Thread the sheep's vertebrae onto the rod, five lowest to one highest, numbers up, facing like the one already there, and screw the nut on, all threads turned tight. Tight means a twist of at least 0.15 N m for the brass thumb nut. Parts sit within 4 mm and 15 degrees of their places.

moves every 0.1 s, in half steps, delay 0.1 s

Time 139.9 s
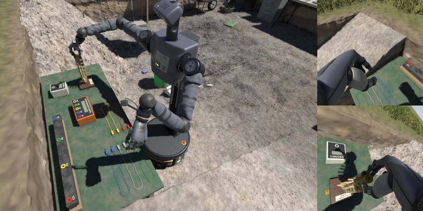C546 R336695573501600501400501505029t515524624i524568625m506569625r490541565l479539558e430640611 L470677355450586491478497598008t515470624i516437625m506456574r490460566l479461560e540696399

R498498501498420501500
R498498501498422501500
R498498501498422501500
R497500499498420501500
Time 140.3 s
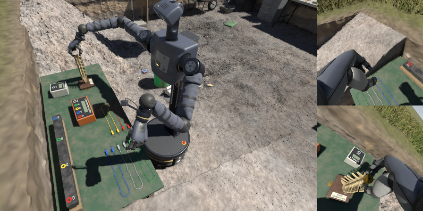C546 R336695573501600501414501449029t515524624i524568625m506569625r490541566l478539560e429641611 L470677355450586491478497598008t515470624i516437625m506456574r490460566l479461560e540696399

R499500498498416501500
R501500497498436501500
R501500497500470500500
hold
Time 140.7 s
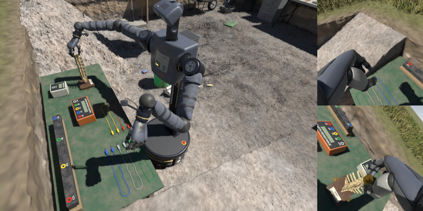C546 R335695572500600499449500414029t515524624i524568625m506569625r490541566l478539560e423646604 L470677355450586491478497598008t515470624i516437625m506456574r490460566l479461560e540696399

Rm500499500
Rt500505500i500496500m500495500
hold
Ri500496500m500495500
